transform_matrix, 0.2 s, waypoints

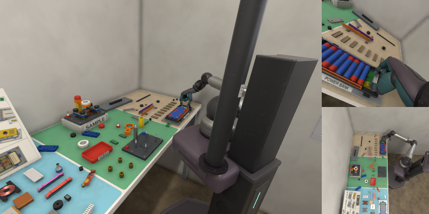R 504 -207 41, -5 9 -99, 88 47 -1, 13, tips 15 26 124, 15 65 125, 7 44 74, -10 41 65, -21 39 58. Base. Camera -301 518 487, 77 -50 -41, -52 -85 6
matrix: -0.471 0.881 -0.053 0.504 0.876 0.473 0.088 -0.207 0.103 -0.005 -0.995 0.041; gripper: 0.013; thumb: 0.015 0.026 0.124; index: 0.015 0.065 0.125; middle: 0.007 0.044 0.074; ring: -0.010 0.041 0.065; little: -0.021 0.039 0.058
base: 0.000 0.000 0.000

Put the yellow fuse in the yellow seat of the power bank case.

matrix: -0.471 0.881 -0.050 0.505 0.876 0.473 0.090 -0.205 0.103 -0.001 -0.995 0.032; gripper: 0.000; thumb: 0.016 0.030 0.124; ring: -0.010 0.040 0.066; little: -0.022 0.039 0.059
